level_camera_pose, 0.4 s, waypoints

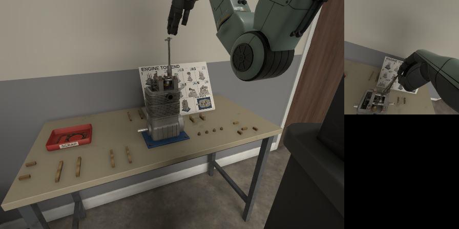R 3 13 745, -27 96 5, -12 -9 99, 0, tips 21 55 141, 29 71 147, 8 71 145, -13 50 70. Base. Camera 1218, -1 45 90, 100 1 0
R501503436473596505488491599000t500500500i500500500m500500500r500500500 B500500500

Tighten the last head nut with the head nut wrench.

R504503436464593504488491599016t498481507i502506503m501507504r500498509
